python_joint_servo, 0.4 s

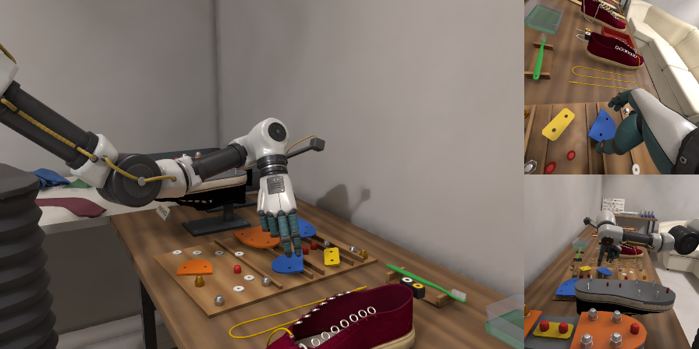R joints 44 10 57 -23 -113 129, 524 -413 72, 19 -5 -98, -75 -65 -11, 72, tips 15 2 125, 25 89 127, 6 89 126, -10 40 66, -21 39 60. Torso joints 339. Base. Camera -146 -931 418, 72 65 -24, 66 -75 -1
arm.servo_j([0.773, 0.166, 0.990, -0.400, -1.969, 2.254])
arm.gripper.move(0.072)
arm.move_thumb(0.015, 0.002, 0.125)
arm.move_index(0.025, 0.089, 0.127)
arm.move_middle(0.006, 0.089, 0.126)
arm.move_ring(-0.010, 0.040, 0.066)
arm.move_little(-0.021, 0.039, 0.060)
torso.move(0.339)
base.move(0.000, 0.000, 0.000)

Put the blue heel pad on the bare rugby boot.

arm.servo_j([0.733, 0.170, 1.027, -0.367, -1.936, 2.342])
arm.gripper.move(0.081)
arm.move_thumb(0.015, -0.001, 0.125)
arm.move_index(0.024, 0.095, 0.125)
arm.move_middle(0.006, 0.095, 0.125)
base.move(0.000, 0.000, 0.001)
